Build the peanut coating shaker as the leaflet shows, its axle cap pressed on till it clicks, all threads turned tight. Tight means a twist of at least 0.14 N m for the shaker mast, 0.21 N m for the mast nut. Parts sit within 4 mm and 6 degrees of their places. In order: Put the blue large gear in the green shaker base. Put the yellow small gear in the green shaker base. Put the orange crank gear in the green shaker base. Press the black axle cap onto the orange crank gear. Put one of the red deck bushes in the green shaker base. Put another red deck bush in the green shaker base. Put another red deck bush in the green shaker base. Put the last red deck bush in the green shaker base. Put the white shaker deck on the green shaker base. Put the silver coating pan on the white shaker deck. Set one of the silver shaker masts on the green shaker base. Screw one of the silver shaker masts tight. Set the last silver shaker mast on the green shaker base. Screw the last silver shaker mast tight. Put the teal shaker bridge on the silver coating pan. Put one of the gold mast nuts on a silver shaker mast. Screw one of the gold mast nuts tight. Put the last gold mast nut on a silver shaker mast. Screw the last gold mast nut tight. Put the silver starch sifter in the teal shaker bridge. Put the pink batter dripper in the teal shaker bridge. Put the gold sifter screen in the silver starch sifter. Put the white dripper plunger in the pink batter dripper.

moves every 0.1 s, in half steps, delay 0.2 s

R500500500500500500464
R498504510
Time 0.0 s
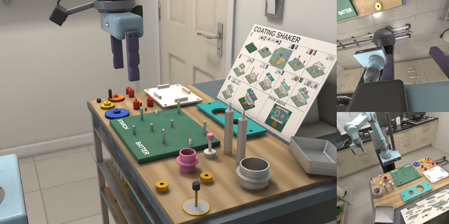C522 R475547414500600500541500409072e397491435

R495512527
R491522551
R489528569
R486534583
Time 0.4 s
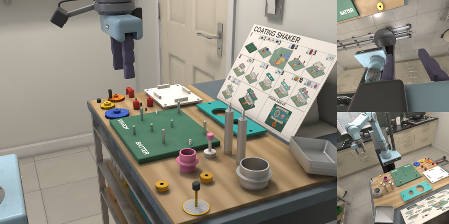C522 R474549418500600500540500409044e396491435

R485538590
R483542595
R485542593
R486542595
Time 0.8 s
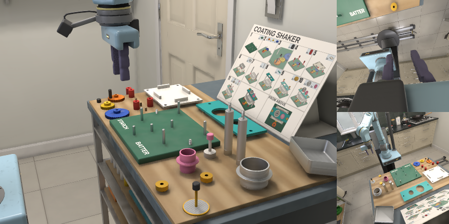C522 R471557436500600500541500409036e392490438

R485542596
R483540595
R483542595
R485542593
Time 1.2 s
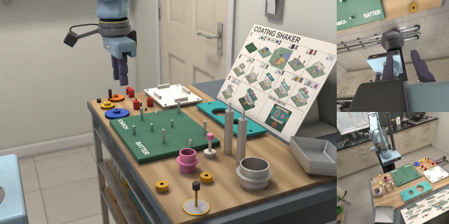C522 R468566457500600500540500409036e392490441

R485544596
R485544596
R483544595
R485544593
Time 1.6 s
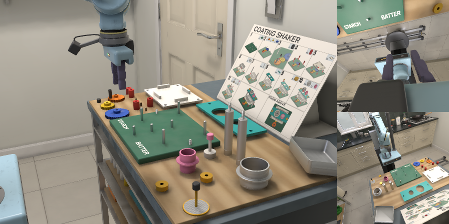C522 R464576477500600500540500409036e397491445

R485544593
R485546596500502500500
R483546595
R483546592
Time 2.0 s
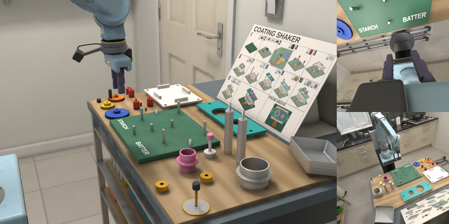C522 R461585497500600500540500408036e405493452

R485546593
R485548593
R483548592e540536558
R483550592
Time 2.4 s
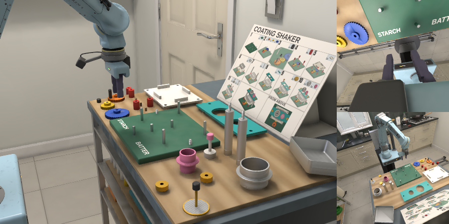C522 R457595518500600500540500408036e414499463

R486550589
R485550588
R485550582
R488544568
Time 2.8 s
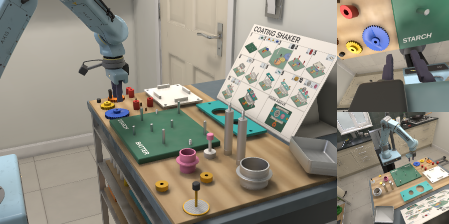C522 R454606537500600500540500408036e422507477

R491534551
R495522532
R498510513
hold
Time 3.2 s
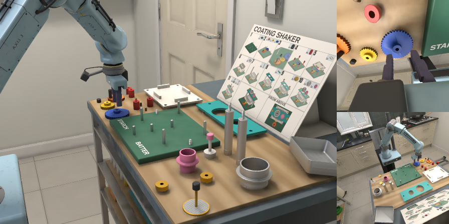C522 R451615551499600500540500408036e425516489

hold
R500502497499500499500
R499512496
R496524493500498500500
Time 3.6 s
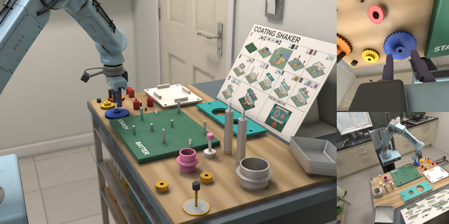C522 R451615551500600500540500408036e425517491

R497526494
R500518497
R500516497
R501514496
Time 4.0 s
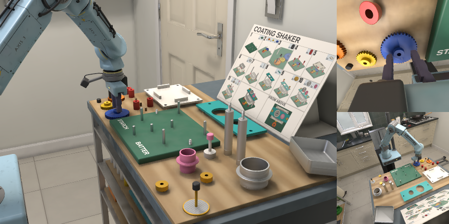C522 R451620550500600500540500408036e426518492

R501510499
R501504499
hold
hold
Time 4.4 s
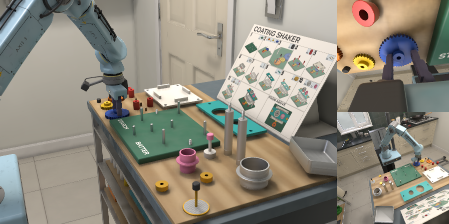C522 R451622550500600500540500408036e427519493

R500500500500500500464
hold
hold
hold
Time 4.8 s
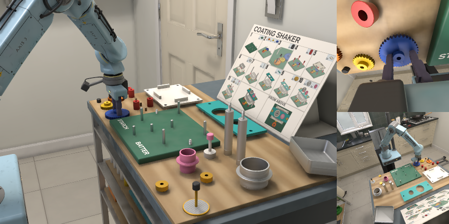C522 R451622550500600500540500408029e427519493

hold
hold
R500496500
R500482500
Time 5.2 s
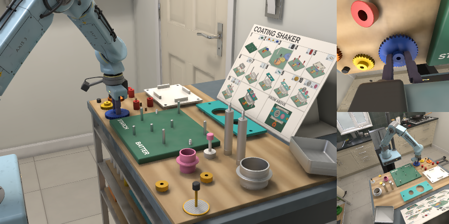C522 R451622550500600500540500408023e427519493

R504464499
R516448487
R531440475
R549442461
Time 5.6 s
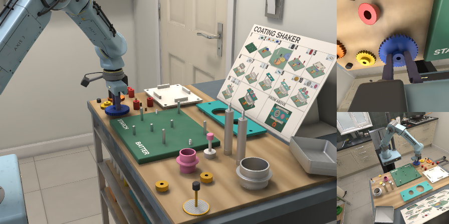C522 R452617549500600500540500409023e426518491

R560448453
R569456444
R571466441
R576478440
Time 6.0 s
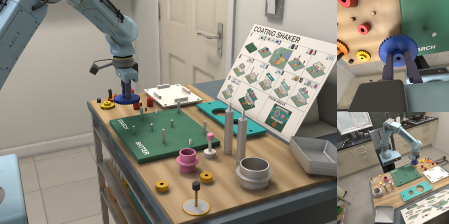C522 R463605540500600500540500409023e426512482

R577486439
R577498439501500501500
R576510440e541516465
R571522444
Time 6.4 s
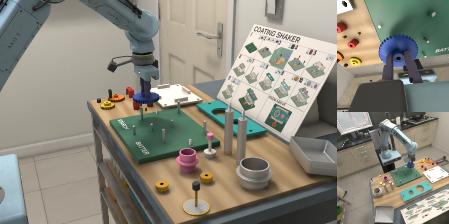C522 R479600527500600500540500409023e431512474

R563530450
R547530462
R534526472
R516514487
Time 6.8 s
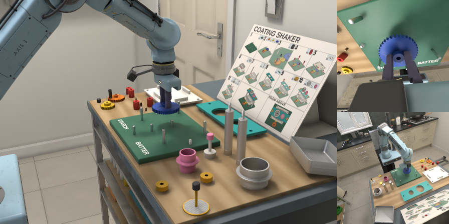C522 R494605516499600501540501409023e440516468

R504504496
hold
R500500500
R500502500
R499508501
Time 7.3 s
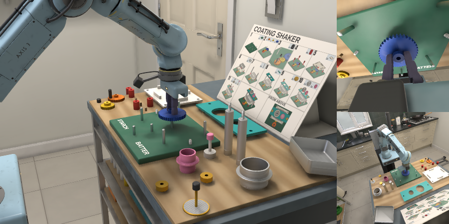C522 R497608513500600501540501409023e443518467

R497516503
R499520504499500499500
R499520501
R500518500
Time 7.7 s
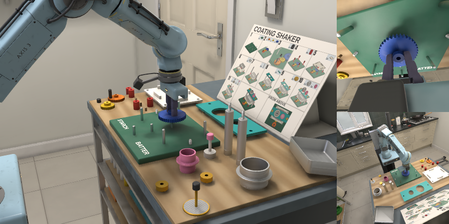C522 R497610514500600501540501409023e443519468

R500518500
R500520500
R500518500
R500516500
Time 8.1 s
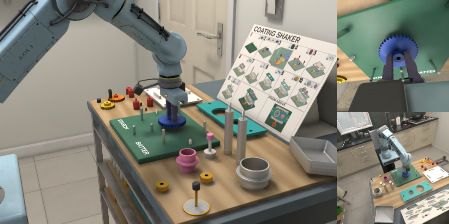C522 R497614514500600500540500408023e445520469

R500512500
R500506500
hold
R500502500
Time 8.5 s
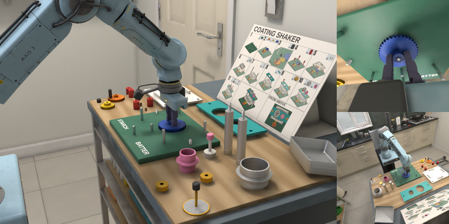C522 R496617514500600500540500408023e446522469

hold
R500502500500500500513
hold
hold
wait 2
